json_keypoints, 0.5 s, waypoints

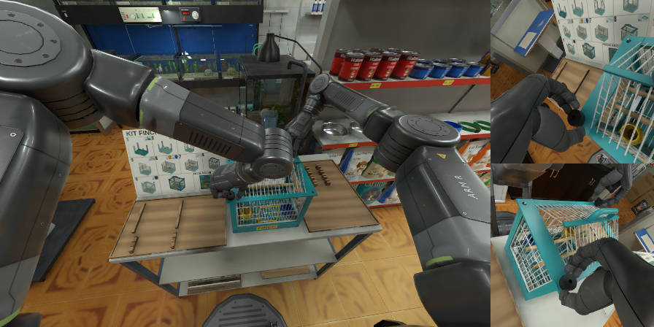R 533 -239 246, -1 1 -100, -60 80 1, 27, tips 15 26 125, 24 68 125, 6 68 125, -10 40 66, -22 39 59. L 359 7 247, 0 0 -100, -48 -88 0, 27, tips 15 -26 124, 23 -68 125, 6 -68 125, -10 -40 66, -22 -39 59. Base. Head -5 43. Camera 76 -10 628, 73 -6 -69, -9 -100 0
{"right": {"points": [534.2, -240.4, 365.8, 547.5, -257.8, 245.5, 519.3, -220.5, 246.1], "thumb": [15.0, 26.0, 124.6], "index": [23.8, 67.6, 125.3], "middle": [6.1, 67.8, 125.3], "ring": [-9.7, 40.0, 66.0], "little": [-21.5, 39.3, 59.3]}, "left": {"points": [358.7, 6.7, 366.6, 347.4, -13.9, 246.6, 370.1, 27.2, 246.6], "thumb": [14.8, -25.9, 124.2], "index": [23.5, -67.9, 125.0], "middle": [6.3, -67.9, 125.4], "ring": [-9.8, -40.2, 65.9], "little": [-21.7, -39.3, 59.1]}, "base": [0.0, 0.0, 0.000], "head": [-0.086, 0.751]}

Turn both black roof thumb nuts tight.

{"right": {"points": [534.0, -239.1, 365.2, 541.7, -248.7, 245.1, 524.8, -230.3, 245.2], "thumb": [15.4, 31.9, 123.5], "index": [23.8, 62.6, 125.3], "middle": [6.1, 60.3, 125.3], "ring": [-9.8, 40.1, 65.8], "little": [-21.0, 39.6, 58.6]}, "left": {"points": [359.0, 6.7, 366.2, 351.4, -10.2, 246.2, 366.8, 23.9, 246.2], "thumb": [14.8, -30.0, 124.2], "index": [23.5, -62.6, 125.0], "middle": [6.3, -62.9, 125.4], "ring": [-9.9, -41.2, 65.4], "little": [-21.1, -39.1, 58.2]}, "base": [-0.8, 0.5, 0.000], "head": [-0.085, 0.749]}
